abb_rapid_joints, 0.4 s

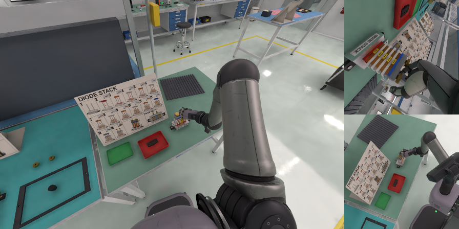R joints 121 17 -17 111 -54 71 -63, 535 -240 123, 89 -18 -42, 20 98 2, 23, tips 12 15 105, 12 64 105, 6 36 61, -8 34 55. Torso joints 808. Base. Head -18 52. Camera 122 -26 674, 58 -19 -79, -31 -95 0
MoveAbsJ [120.8,17.1,-16.7,111.5,-54.3,70.8,-63.1], vmax, fine, tool0;
g_MoveTo 22.9;
Set_thumb [12.3,14.9,104.5];
Set_index [12.4,64.3,105.2];
Set_middle [5.6,36.4,61.4];
Set_ring [-8.1,33.7,54.8];
Set_torso [808.0];
Set_base [0.0,0.0,0.0];
Set_head [-18.0,52.0];

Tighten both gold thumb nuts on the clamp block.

MoveAbsJ [117.4,17.9,-21.6,101.2,-74.9,77.3,-55.0], vmax, fine, tool0;
g_MoveTo 24.3;
Set_thumb [12.5,14.3,103.8];
Set_index [12.4,68.2,105.3];
Set_middle [5.6,36.6,61.7];
Set_ring [-8.1,33.6,55.6];
Set_head [-18.0,51.9];
